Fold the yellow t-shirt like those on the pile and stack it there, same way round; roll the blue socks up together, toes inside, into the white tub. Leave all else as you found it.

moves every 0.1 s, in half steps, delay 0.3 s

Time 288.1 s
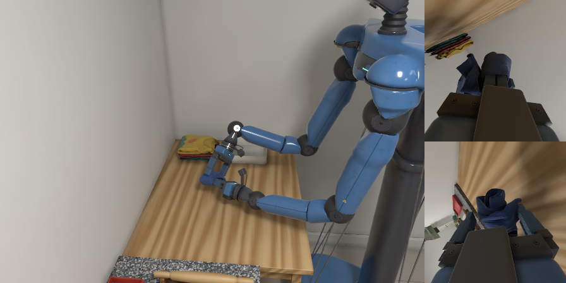C529 R490711547454571446546571554093e595686569 L489711547423497564446449433007e598690468

R495502495 L500500500507500495500
L500498500504500498500
hold
hold
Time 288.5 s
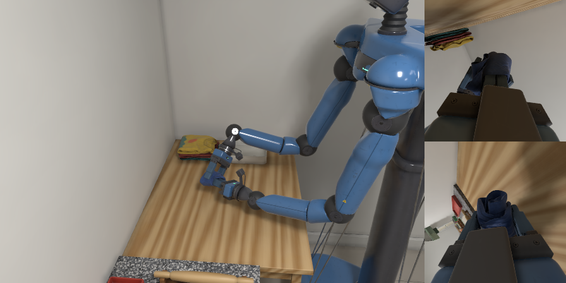C529 R489713545454571446546571554068e594686568 L489711547423497564442462428007e598690468

hold
R500500500500500500494
hold
hold
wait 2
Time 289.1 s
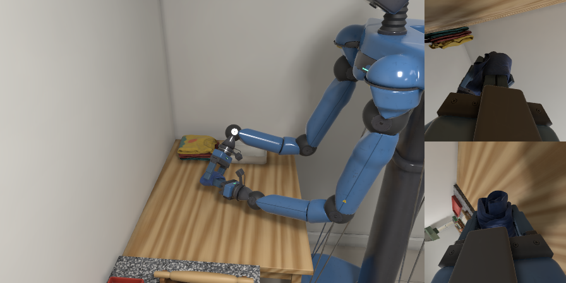C529 R488713545454571446546571554068e594685568 L489711547423497564441464428007e598690468

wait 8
R500498498500500502497
R500498498500500502508
hold
hold
R502500500500500500497
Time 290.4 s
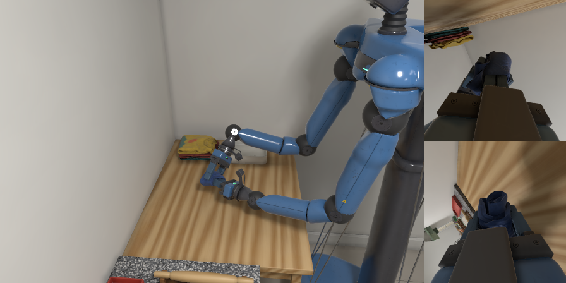C529 R488713545454571446546571554062e594686568 L489711547423497564441464428007e598690468

hold
hold
R500498500500500500497
hold
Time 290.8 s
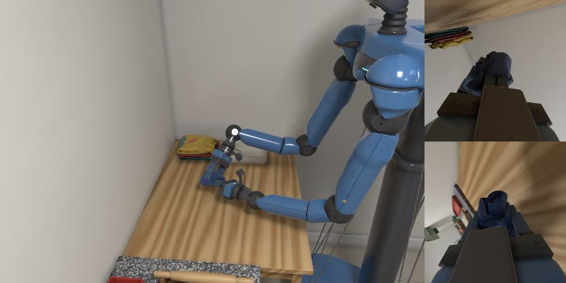C529 R488713545454571447546571554060e594686568 L489711547423497564441464428007e598690468

hold
hold
hold
hold
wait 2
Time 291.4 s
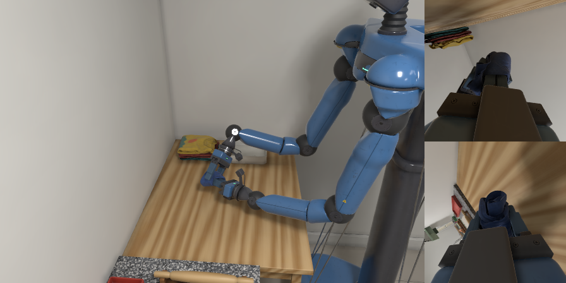C529 R488713545454571447546571554055e594686568 L489711547423497564441464428007e598690468

hold
hold
L502500500502500500506
hold
L500500500
L500500500
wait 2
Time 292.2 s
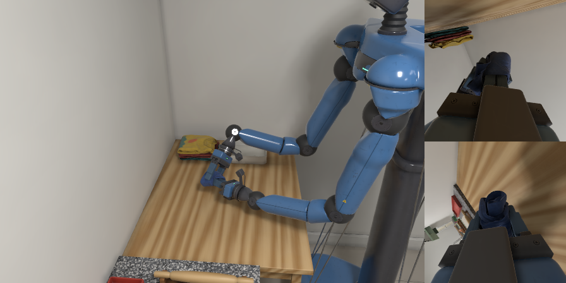C529 R488713545454571447546570554055e594686568 L489711547423497564441464427007e598690468

L502500500500500498505
hold
R500498500498502500508 L502500498500500500500
L505500495
L509500493
